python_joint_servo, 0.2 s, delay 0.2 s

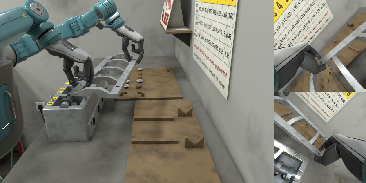R joints 121 13 -81 102 72 -94 82, 508 20 193, 0 0 -100, 100 10 0, 7, tips 15 31 124, 16 63 125, 6 44 63. L joints 123 59 -89 100 77 -81 47, 588 318 193, 0 0 -100, -100 -10 0, 7, tips 16 -32 123, 16 -63 125, 6 -45 63. Torso joints 204. Base. Camera 840 -563 430, -25 89 -38, 97 25 -4
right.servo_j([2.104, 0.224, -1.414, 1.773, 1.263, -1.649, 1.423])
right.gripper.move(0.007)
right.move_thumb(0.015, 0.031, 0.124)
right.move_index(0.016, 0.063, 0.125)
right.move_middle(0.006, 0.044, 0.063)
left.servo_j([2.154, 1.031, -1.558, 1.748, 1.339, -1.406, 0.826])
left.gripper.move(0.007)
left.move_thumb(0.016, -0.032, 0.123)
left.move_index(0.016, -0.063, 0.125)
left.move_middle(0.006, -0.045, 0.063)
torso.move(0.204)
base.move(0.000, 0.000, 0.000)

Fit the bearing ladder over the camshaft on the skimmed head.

right.servo_j([2.105, 0.224, -1.411, 1.770, 1.268, -1.651, 1.420])
right.gripper.move(0.000)
right.move_thumb(0.017, 0.048, 0.118)
right.move_index(0.019, 0.046, 0.119)
left.servo_j([2.155, 1.028, -1.557, 1.747, 1.340, -1.408, 0.826])
left.gripper.move(0.000)
left.move_thumb(0.016, -0.048, 0.119)
left.move_index(0.018, -0.047, 0.119)
base.move(-0.059, -0.012, 0.062)
